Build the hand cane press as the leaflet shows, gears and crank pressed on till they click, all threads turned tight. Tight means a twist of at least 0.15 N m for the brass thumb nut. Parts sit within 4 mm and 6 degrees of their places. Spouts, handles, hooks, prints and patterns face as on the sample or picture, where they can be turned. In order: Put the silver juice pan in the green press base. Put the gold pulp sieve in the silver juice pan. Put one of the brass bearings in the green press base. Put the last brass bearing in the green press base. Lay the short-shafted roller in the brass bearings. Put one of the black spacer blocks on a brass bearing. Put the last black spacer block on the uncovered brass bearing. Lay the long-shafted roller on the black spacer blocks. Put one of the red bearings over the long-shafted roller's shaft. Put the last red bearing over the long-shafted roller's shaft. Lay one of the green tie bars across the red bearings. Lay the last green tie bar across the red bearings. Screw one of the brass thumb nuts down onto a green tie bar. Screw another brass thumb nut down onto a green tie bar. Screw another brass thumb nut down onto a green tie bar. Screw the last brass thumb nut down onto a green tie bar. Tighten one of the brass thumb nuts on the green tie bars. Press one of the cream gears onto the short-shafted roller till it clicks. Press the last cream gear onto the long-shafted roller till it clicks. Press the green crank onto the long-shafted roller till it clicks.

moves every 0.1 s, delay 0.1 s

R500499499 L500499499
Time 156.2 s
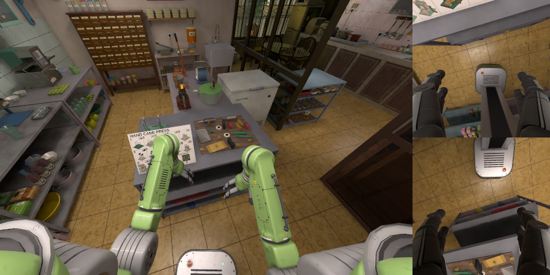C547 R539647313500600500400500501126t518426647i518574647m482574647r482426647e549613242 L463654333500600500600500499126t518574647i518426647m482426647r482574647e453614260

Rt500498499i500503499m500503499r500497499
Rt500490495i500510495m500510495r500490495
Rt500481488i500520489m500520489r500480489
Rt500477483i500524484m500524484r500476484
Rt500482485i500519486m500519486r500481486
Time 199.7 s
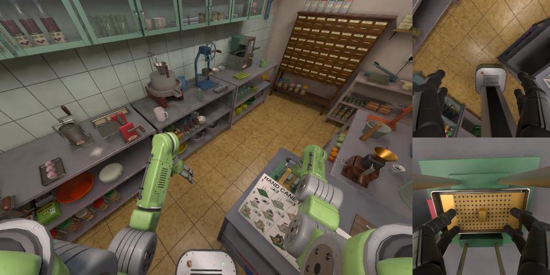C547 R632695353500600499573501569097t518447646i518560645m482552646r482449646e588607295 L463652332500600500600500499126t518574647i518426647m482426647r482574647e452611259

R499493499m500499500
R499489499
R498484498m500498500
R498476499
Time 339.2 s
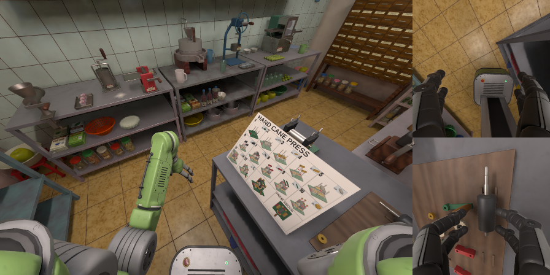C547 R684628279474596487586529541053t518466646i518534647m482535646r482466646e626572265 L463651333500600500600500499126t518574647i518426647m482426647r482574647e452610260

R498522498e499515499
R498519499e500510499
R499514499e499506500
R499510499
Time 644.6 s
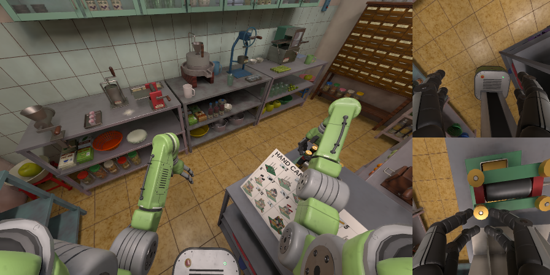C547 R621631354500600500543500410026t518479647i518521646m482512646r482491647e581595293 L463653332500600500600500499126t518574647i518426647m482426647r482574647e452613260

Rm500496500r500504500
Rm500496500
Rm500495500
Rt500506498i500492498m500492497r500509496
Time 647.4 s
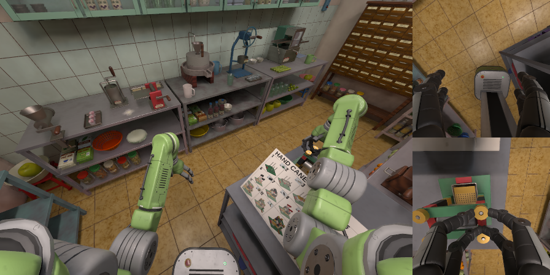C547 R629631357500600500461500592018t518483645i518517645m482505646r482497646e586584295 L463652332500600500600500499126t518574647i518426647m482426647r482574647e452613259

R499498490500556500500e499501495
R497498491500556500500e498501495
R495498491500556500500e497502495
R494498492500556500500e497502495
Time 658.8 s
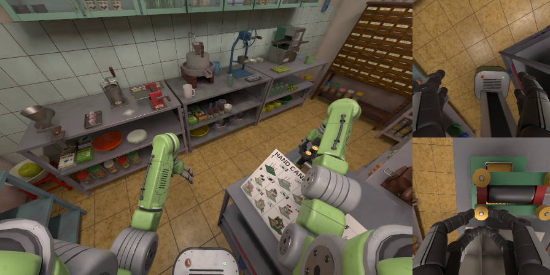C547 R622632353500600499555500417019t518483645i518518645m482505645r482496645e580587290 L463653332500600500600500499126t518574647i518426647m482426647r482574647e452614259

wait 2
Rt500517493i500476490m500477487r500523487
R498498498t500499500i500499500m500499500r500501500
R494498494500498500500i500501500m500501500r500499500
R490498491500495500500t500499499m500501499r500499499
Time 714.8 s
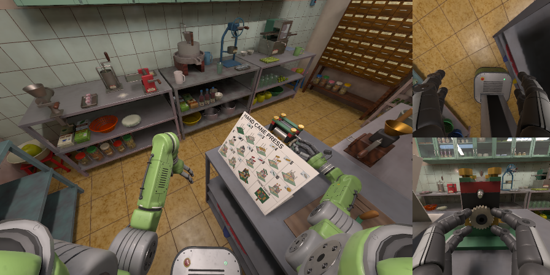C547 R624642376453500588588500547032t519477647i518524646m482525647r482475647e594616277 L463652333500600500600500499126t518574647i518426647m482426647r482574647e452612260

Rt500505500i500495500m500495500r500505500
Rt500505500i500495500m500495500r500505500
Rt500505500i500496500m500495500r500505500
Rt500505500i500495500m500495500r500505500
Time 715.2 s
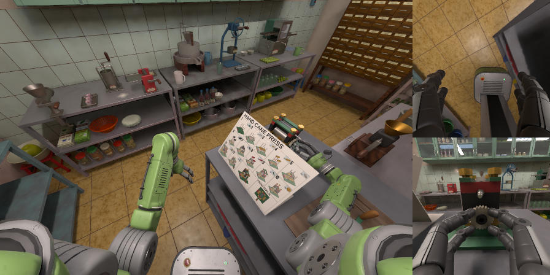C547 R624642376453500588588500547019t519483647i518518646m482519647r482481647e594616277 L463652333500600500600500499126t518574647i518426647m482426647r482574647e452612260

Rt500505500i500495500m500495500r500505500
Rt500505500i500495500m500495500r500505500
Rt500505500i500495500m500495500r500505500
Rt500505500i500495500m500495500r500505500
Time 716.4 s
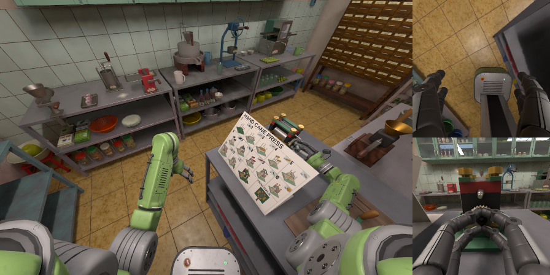C547 R623642377453500588588500547000t519495647i518507647m482506646r482494646e594616277 L463652333500600500600500499126t518574647i518426647m482426647r482574647e452612260

R494498507t500526484i500465476m500466477r500534477
R494498508t500532477i500457465m500458466r500542466
R494498510
R494499511
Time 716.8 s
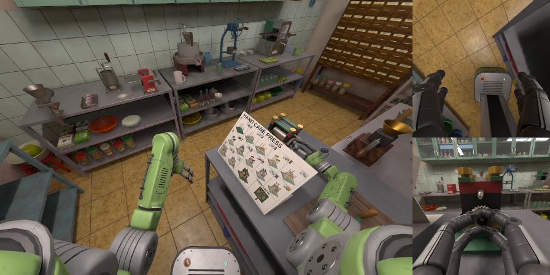C547 R622642379453500588588500547000t519497645i518506646m482505645r482495645e594616279 L463652333500600500600500499126t518574647i518426647m482426647r482574647e452612261

R493499512
hold
hold
R495499508t500527481i500461470m500463471r500538471
R497499503t500510492i500479487m500481487r500519487
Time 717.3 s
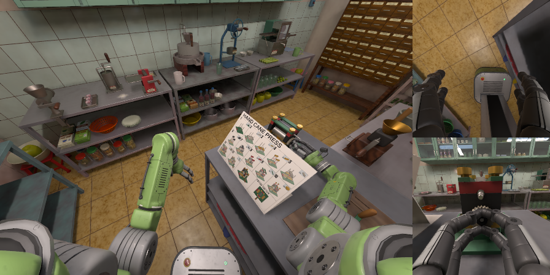C546 R621642380453500588588500547000t519497645i518506645m482504645r482496645e593616280 L463652333500600500600500499126t518574647i518426647m482426647r482574647e452612261

R501499495t500487500i500507499m500509499r500491499
R505497486t500478502i500520502m500521502r500479502
R509488480t500480502
R510478478i500514502m500514502r500486502e500496489
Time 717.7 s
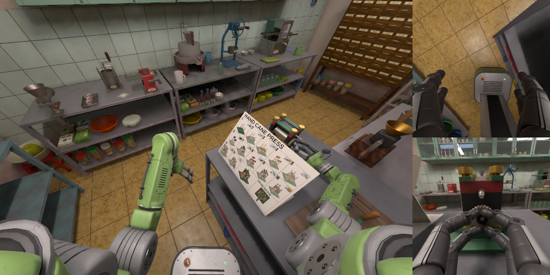C547 R623642376453500588588500547010t519485645i518512645m482512644r482488645e594616276 L463653332500600500600500499126t518574647i518426647m482426647r482574647e452612259

R508472483
R504471489
R501478495i500501500
R500486497
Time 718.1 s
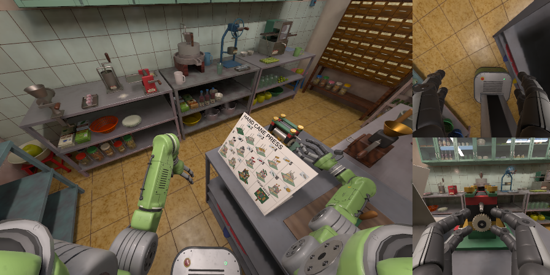C547 R627633369453500588588500547036t519474646i518525647m482526647r482474647e593616273 L463653333500600500600500499126t518574647i518426647m482426647r482574647e452613260

R500493498
hold
hold
hold
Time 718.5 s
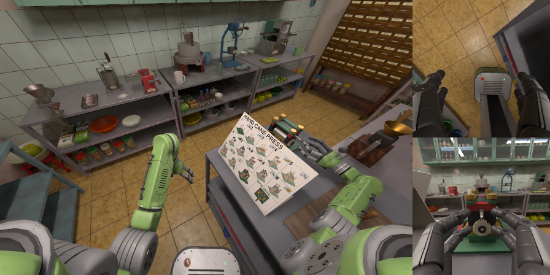C547 R627629368453500588588500547036t519474646i518526647m482526647r482474647e593616272 L463653333500600500600500499126t518574647i518426647m482426647r482574647e452613259

hold
hold
R500499496t500495500i500506500m500506500r500494500
R501498491499500498500t500491500i500509500m500509500r500491500
R504498483498500496500i500508500m500508500r500492500
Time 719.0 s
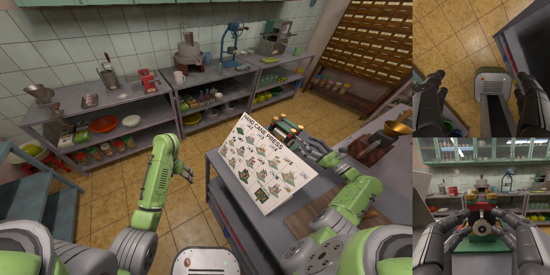C547 R628629368453500588588500547039t519472646i518527647m482527647r482473647e593616271 L463653333500600500600500499126t518574647i518426647m482426647r482574647e452613260

R506498476497499495500
R509497468496498494500
R512496461495498492500
R514497452493498490500
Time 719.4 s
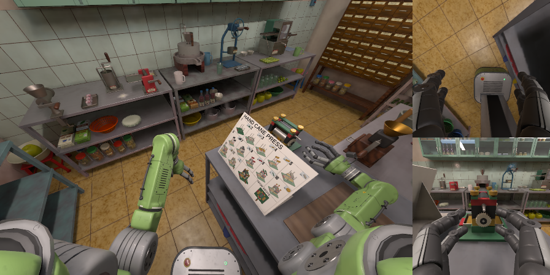C547 R631629358452507588588496548054t519465646i518534647m482535647r482466647e593616267 L463653333500600500600500499126t518574647i518426647m482426647r482574647e452613260

R516497447492498489500
R517497444491497488500
R517497443489497487500
R517498443488497487500
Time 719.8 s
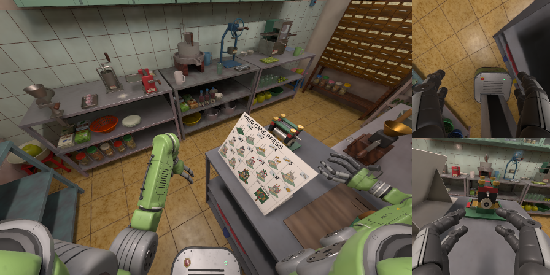C547 R638628337453525585585488551054t519465646i518535647m482535647r482465647e594613259 L463653333500600500600500499126t518574647i518426647m482426647r482574647e452613260

R517498443488497487500
R517499443486497486500
R517500444484498485500
R516502444482498485500
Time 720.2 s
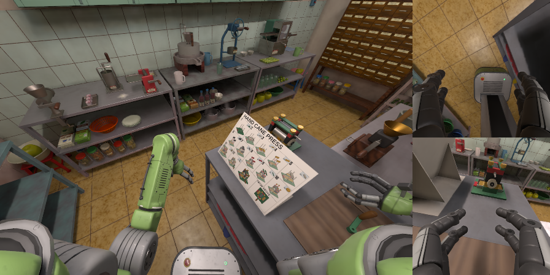C547 R645629312458548577580481556054t519465646i518535647m482535647r482465647e596607251 L463653333500600500600500499126t518574647i518426647m482426647r482574647e452613260

R516503444481499485500
R516505446477499484500
R514508448474500483500
R512511454471501484500
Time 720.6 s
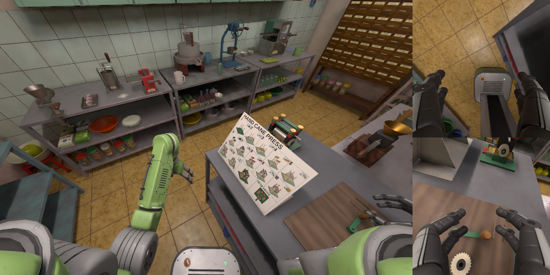C547 R653631289471576559575480563054t519465646i518535647m482535647r482465647e596599247 L463653333500600500600500499126t518574647i518426647m482426647r482574647e452613260

R510514462469503485500e487502507 Le500501500
R507515474469504487500e486508512
R504515485472505489500e487512514
R501512493479504492500
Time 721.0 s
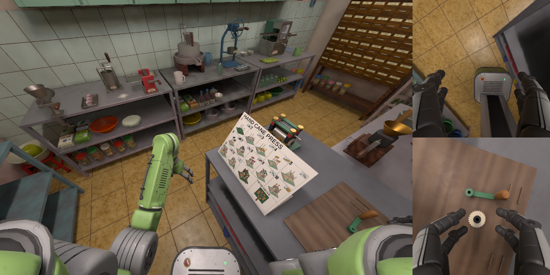C547 R659637271492597521575492566054t519465646i518535647m482535647r482465647e591599249 L463653333500600500600500499126t518574647i518426647m482426647r482574647e452613260

R500507498487502495500
R500503499494501498500
hold
hold
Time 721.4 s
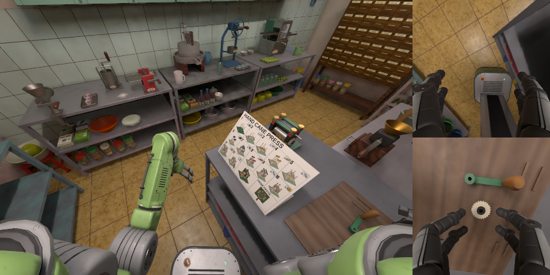C547 R660640269500600500577500564054t519465646i518535647m482535647r482465647e588602252 L463652333500600500600500499126t518574647i518426647m482426647r482574647e452612260

hold
hold
R499502500
R499506500
R498512499e496504500
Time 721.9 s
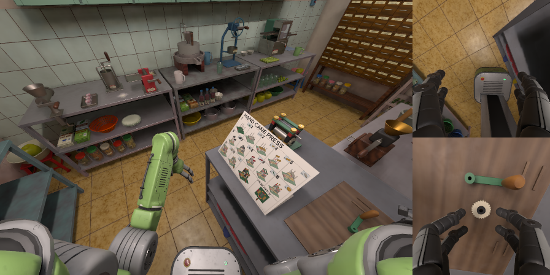C547 R660641269500600500577500564054t519465646i518535647m482535647r482465647e588602252 L463652333500600500600500499126t518574647i518426647m482426647r482574647e452612260

R498516499e495504499
R499518499e496508499
R499517499
R499516499
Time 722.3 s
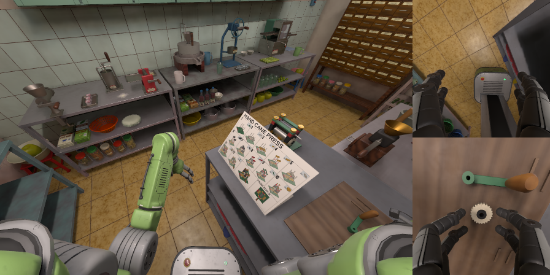C547 R659648269500600500577500564054t519465646i518535647m482535647r482465647e587605252 L463652333500600500600500499126t518574647i518426647m482426647r482574647e452612260

R499514499
R499511499
R499507499
hold
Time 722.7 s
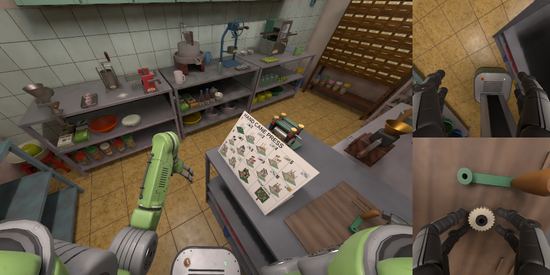C547 R659654269500600500577500564054t519465646i518535647m482535647r482465647e586608252 L463652333500600500600500499126t518574647i518426647m482426647r482574647e452612260

R499500499
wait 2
Rt500505500i500494500m500494500r500505500
Rt500511500i500489500m500489500r500511500
Rt500512500i500488500m500488500r500512500
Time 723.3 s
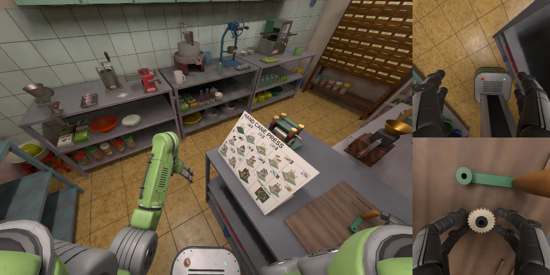C547 R660654269500600500577500564053t519466646i518534647m482534647r482466647e586609252 L463652333500600500600500499126t518574647i518426647m482426647r482574647e452612260

Rt500504500i500496500m500497500r500504500
Rt500509497i500486496m500486496r500514496
Rt500521492i500469487m500469487r500529488
Rt500532485i500456476m500456475r500543476
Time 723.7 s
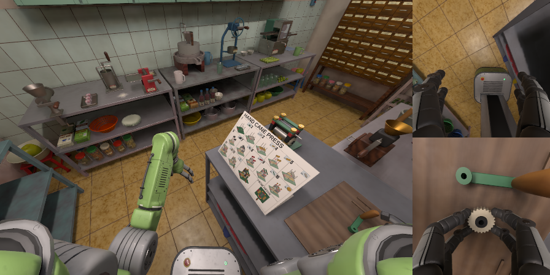C547 R660655269500600500577500564033t519476646i518524646m482524646r482476646e586609252 L463652333500600500600500499126t518574647i518426647m482426647r482574647e452612260

Rt499532484i500457475m500457475r500543475
R499497499t499527487i500463480m500463480r500538479
R499493499t498525488i500464481m500464481r500536481
R499486499i500465482m500465482r500535482
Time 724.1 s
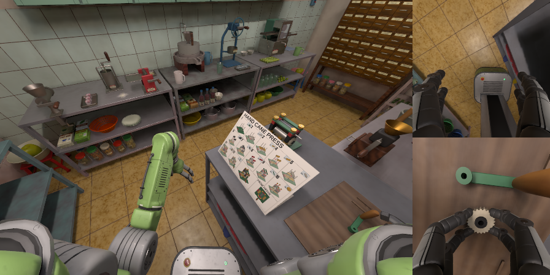C547 R659655269500600500577500564026t520479645i518521645m482520645r482479645e586609252 L463652333500600500600500499126t518574647i518426647m482426647r482574647e452612260

R499478499501500500500
R498469501509499502500
R497461504520498505500
R495458513528498508500e509473486
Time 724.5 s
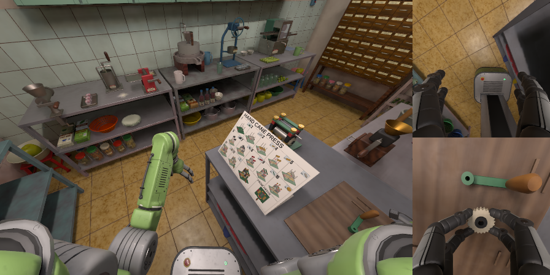C547 R659648269500600502577499564026t519479645i518521645m482521645r482479645e587603251 L463652333500600500600500499126t518574647i518426647m482426647r482574647e452612260

R492459524533498510500e511478487 Le500500500
R489462535533499513500
R486468543530499515500e510492497
R483474549527500515500e508504502
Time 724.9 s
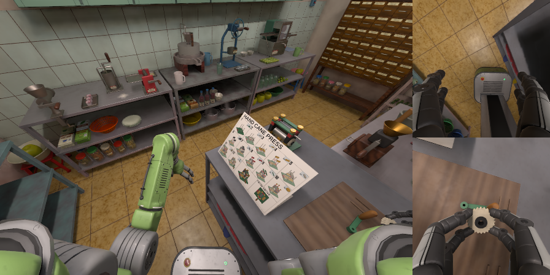C547 R657632278487590542577482562026t519479645i518521645m482521645r482479645e591594246 L463653333500600500600500499126t518574647i518426647m482426647r482574647e452613261

R482479552524500515500e504507506
R482482554521500515500e503507510
R482487555519500515500
R481489556517501515500
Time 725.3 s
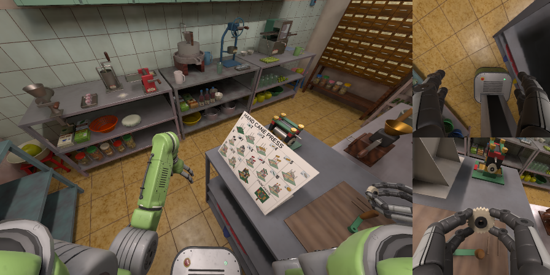C547 R648619303469561573582478554026t519479645i518521645m482521645r482479645e593594249 L463652333500600500600500499126t518574647i518426647m482426647r482574647e452612260

R481491557516501514500
R481493557515500514500
R481495557513500514500
R481496557512501513500
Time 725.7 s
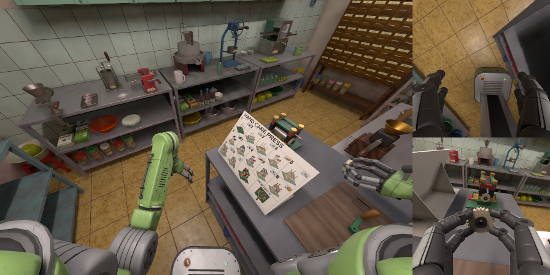C547 R640614328458535584586485549026t519479645i518521645m482521645r482479645e592599255 L463652333500600500600500499126t518574647i518426647m482426647r482574647e452612260

R481496557511501513500
R482497553510501512500
R483499548509501510500
R485499540507501509500
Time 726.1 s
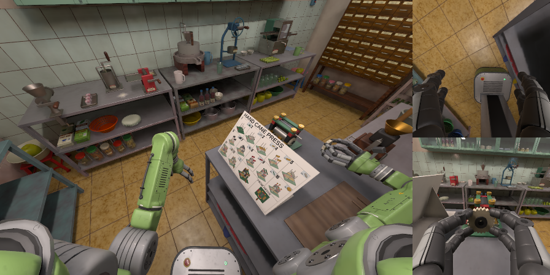C547 R633612352454514588588494547026t519479645i518521645m482521645r482479645e592603264 L463652333500600500600500499126t518574647i518426647m482426647r482574647e452612260

R488499532505500507500
R491500523504500505500
R494499515503501503500
R496499508501501502500
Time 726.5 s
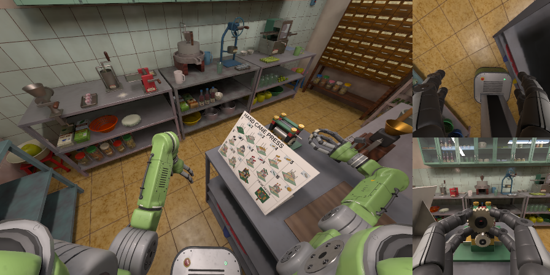C547 R628612366453502588588499548026t519479645i518521645m482521645r482479645e592604270 L463652333500600500600500499126t518574647i518426647m482426647r482574647e452612260

hold
hold
hold
R499498499e501498501 L499498499e500495500
